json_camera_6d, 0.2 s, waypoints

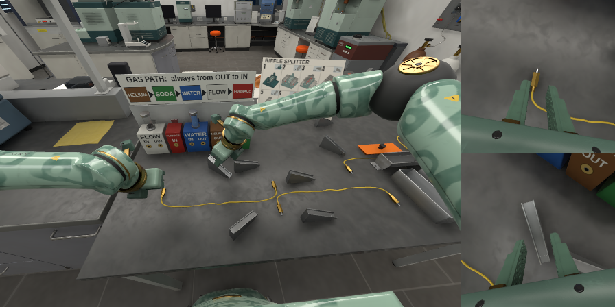R -33 22 555, -29 48 83, 60 -58 55, 34. L -236 100 482, -3 33 94, 100 -7 6, 23. Base. Camera 493, 0 -70 -71
{"right": {"position": [-0.033, 0.022, 0.555], "rotation": [-0.741, -0.660, 0.120, 0.605, -0.579, 0.546], "gripper": 0.034}, "left": {"position": [-0.236, 0.100, 0.482], "rotation": [-0.081, -0.941, 0.329, 0.996, -0.066, 0.056], "gripper": 0.023}, "base": [0.000, 0.000, 0.000]}

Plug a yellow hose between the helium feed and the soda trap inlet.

{"right": {"position": [0.002, 0.022, 0.534], "rotation": [-0.653, -0.734, 0.185, 0.710, -0.509, 0.486], "gripper": 0.029}, "left": {"position": [-0.235, 0.100, 0.482], "rotation": [-0.080, -0.941, 0.329, 0.996, -0.065, 0.057], "gripper": 0.023}, "base": [0.000, 0.000, 0.000]}
